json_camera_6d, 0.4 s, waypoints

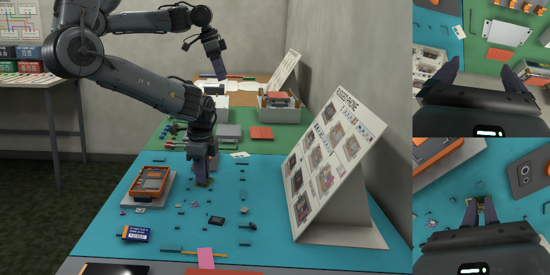R -11 111 1073, 4 90 43, 35 -42 84, 18. L 55 -220 1324, 34 90 27, 7 -31 95, 94. Base. Camera 458, 1 -95 -31
{"right": {"position": [-0.011, 0.111, 1.073], "rotation": [-0.935, -0.118, 0.335, 0.352, -0.417, 0.838], "gripper": 0.018}, "left": {"position": [0.055, -0.220, 1.324], "rotation": [-0.939, 0.300, 0.170, 0.073, -0.310, 0.948], "gripper": 0.094}, "base": [0.000, 0.000, 0.000]}

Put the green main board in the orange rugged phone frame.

{"right": {"position": [-0.011, 0.110, 1.073], "rotation": [-0.935, -0.117, 0.335, 0.352, -0.417, 0.838], "gripper": 0.000}, "left": {"position": [0.055, -0.220, 1.324], "rotation": [-0.939, 0.300, 0.170, 0.073, -0.309, 0.948], "gripper": 0.094}, "base": [0.000, 0.000, 0.000]}
